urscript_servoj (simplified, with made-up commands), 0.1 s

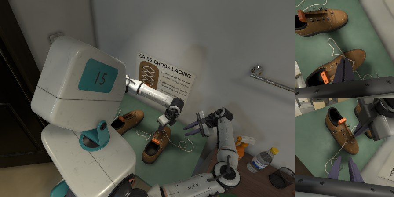R joints 97 33 -96 62 -55 85 61, 557 -145 154, -14 47 -87, 58 76 31, 26. L joints 102 -4 -102 68 -80 95 -27, 478 -14 123, 2 23 -97, 99 -11 0, 3. Torso joints 299. Base. Camera -52 -315 924, 56 46 -68, 70 -71 9
right: servoj([1.6889, 0.5700, -1.6750, 1.0735, -0.9637, 1.4811, 1.0642])
right: rq_move(202)
left: servoj([1.7850, -0.0657, -1.7767, 1.1942, -1.3885, 1.6599, -0.4636])
left: rq_move(248)
set_torso([0.299])
set_base([0.000, 0.000, 0.0000])

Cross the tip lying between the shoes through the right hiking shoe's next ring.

right: servoj([1.6955, 0.6811, -1.6999, 1.2193, -0.8683, 1.4274, 1.4909])
left: servoj([1.7829, -0.1150, -1.7862, 1.1476, -1.3929, 1.6770, -0.4631])
left: rq_move(255)
set_base([0.000, 0.000, 0.0006])
